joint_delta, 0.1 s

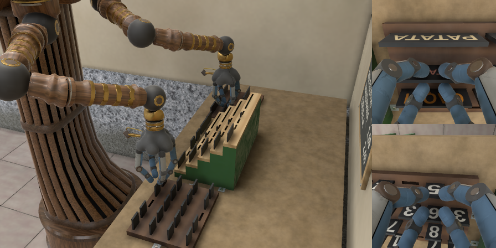R joints 70 91 -111 116 73 -76 10, 583 -436 81, 5 -16 -99, 77 64 -6, 28, tips 0 -24 178, 24 0 179, 0 24 179, -24 0 179. L joints -50 86 107 100 -79 -72 -104, 696 212 61, 7 0 -100, -64 77 -5, 28, tips 0 24 179, 23 0 178, 0 -24 179, -24 0 179. Torso joints 338. Base. Camera 972 -1360 880, -25 82 -51, 96 29 -1

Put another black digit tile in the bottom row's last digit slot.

R500488487492483506500500t500500500i500500500m500501500r501500500 L500500500500500500500499t500501500i500500500m500500500r499500499 B500500500
